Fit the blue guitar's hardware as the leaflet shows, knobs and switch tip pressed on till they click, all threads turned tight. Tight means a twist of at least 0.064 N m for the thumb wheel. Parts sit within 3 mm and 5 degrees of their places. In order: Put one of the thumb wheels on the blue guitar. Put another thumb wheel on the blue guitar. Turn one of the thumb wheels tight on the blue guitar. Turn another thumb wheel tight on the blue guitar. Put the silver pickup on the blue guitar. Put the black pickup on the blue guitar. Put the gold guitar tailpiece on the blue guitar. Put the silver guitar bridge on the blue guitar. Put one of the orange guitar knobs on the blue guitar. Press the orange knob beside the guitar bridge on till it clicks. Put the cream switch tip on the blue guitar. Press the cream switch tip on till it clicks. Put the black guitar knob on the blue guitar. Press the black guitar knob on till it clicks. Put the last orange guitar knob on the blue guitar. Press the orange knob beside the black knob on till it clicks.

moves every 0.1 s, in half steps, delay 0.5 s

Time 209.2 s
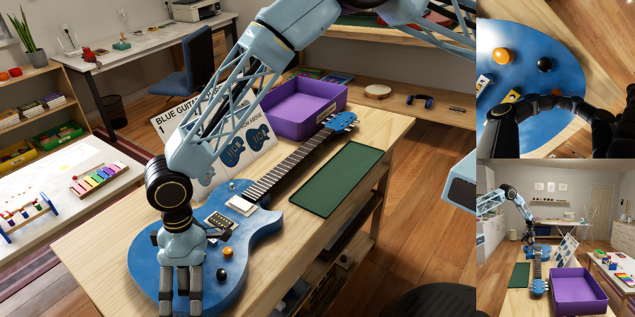C536 R455659361499600494495494400000t500487656i530624657m500509658r470624657e541518394

R501438501t500483504m500519502
R503418503t500498501m500502501
R507416501500500503500t500501499m500498499
R508418500499500507500t500500498m500499499
R521416501497500517500t500494499m500505499
R530420504497500528500t500490500m500509500
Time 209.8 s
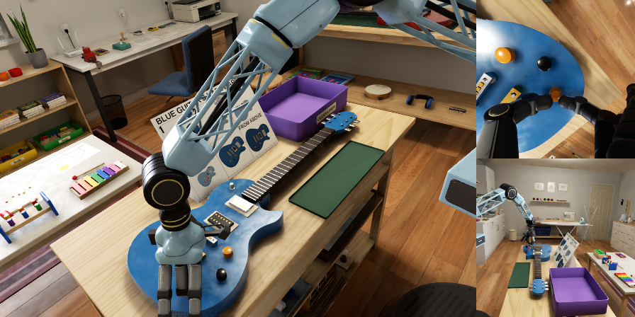C536 R454656361500600494496494400014t500481658i530624657m500518660r470624657e542517395

R534426506496500535500t500489501m500511500
R535430504496500535500t500488503m500512503
R535430504494500534500t500488508m500512508
R535430504496500535500t500488512m500512513
R534430506496500535500t500488515m500511514
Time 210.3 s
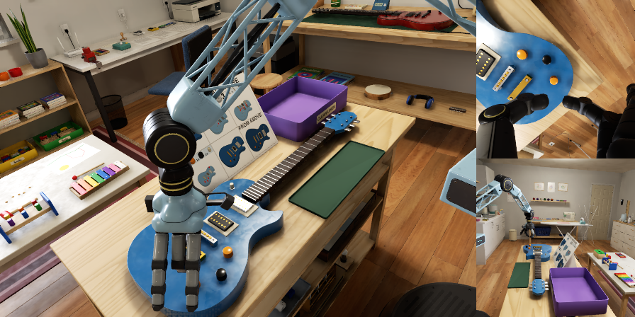C536 R457634361490599492496492400025t500475657i530624657m500523660r470624657e552502396

R534432503494498534500t500488511m500510510
R527446504496498527500t500489506m500510505
R520462506497500520500t500489502m500510502
R510480501499500510500t500489500m500511500
R504492499t500489500m500511500
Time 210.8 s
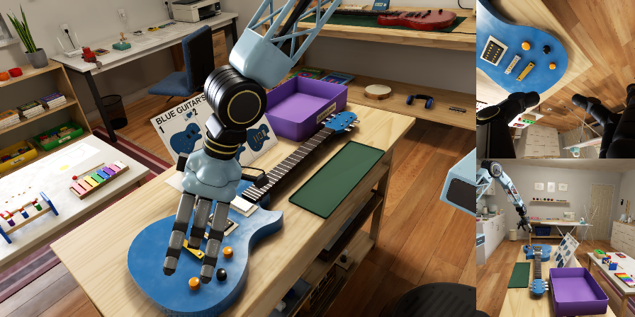C536 R465616363459591489499488401061t500458667i530624657m500542671r470624657e575479397

Rt500489500m500511500
R500502500500500500500t500489500m500511500
R500500500t500488500m500511500
Rt500488500m500512500
Rt500487500m500512500
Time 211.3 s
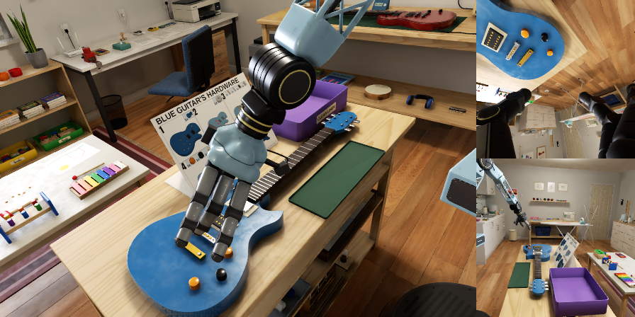C536 R470604363443581486502485401095t500439676i530624657m500558678r470625657e591469394

Rt500488500m500511500
Rt500491500m500511499
Rt500493500m500509500
Rt500493499
hold
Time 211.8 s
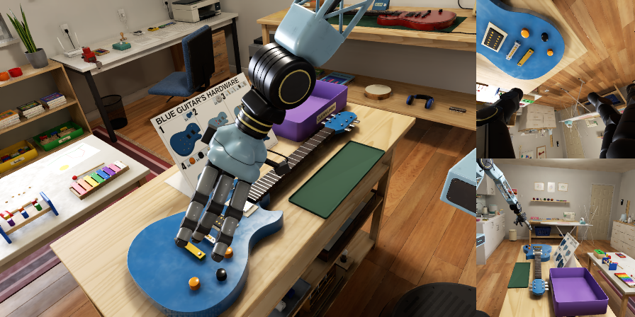C536 R470605363443581486502485401129t500423677i530624657m500576678r470625657e591469394

hold
hold
hold
hold
hold
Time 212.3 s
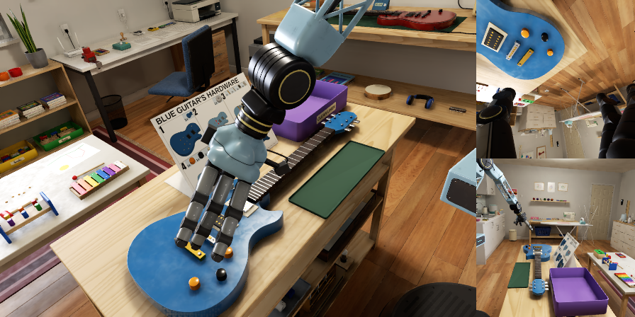C536 R470605363443581486502485401152t500409676i530624657m500591678r470625657e591469394

hold
hold
hold
hold
hold
